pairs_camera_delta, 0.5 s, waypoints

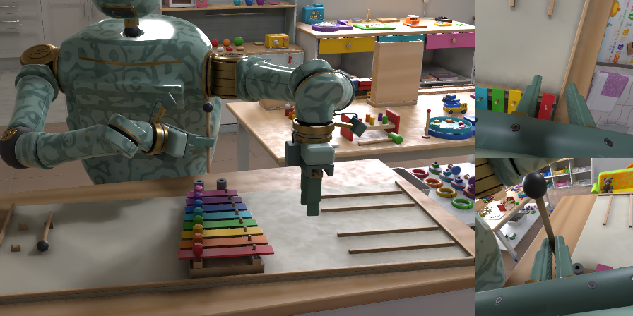R -68 -36 1396, 75 4 66, 63 27 -73, 7. L 127 80 1130, -1 94 35, 13 35 -93, 35. Base. Camera 1456, 0 -94 -35

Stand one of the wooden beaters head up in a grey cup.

R: position x=+29 y=+18 z=-8 rotation rx=-0.1 ry=+0.2 rz=+0.1 grip=-7 | base forward=+0 left=+0 turn_left=+0.0
